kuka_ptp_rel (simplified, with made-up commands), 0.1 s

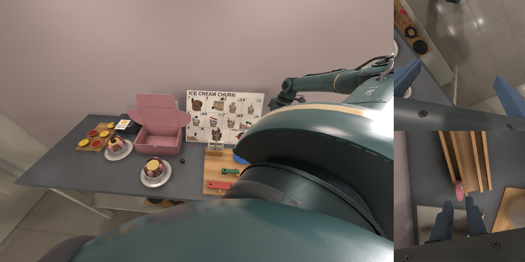R joints 52 105 -87 70 112 -62 -101, 198 -719 117, -1 0 -100, -88 47 0, 20. L joints 117 63 -82 128 121 -106 71, 300 230 386, 0 0 -100, 0 100 0, 110. Torso joints 469. Base. Head -43 45. Camera 89 -56 580, 52 -49 -70, -69 -73 0

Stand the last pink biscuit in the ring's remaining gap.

R: PTP_REL {A1 -0.18, A2 -0.66, A3 -1.05, A4 -0.46, A5 0.59, A6 1.13, A7 -0.30}
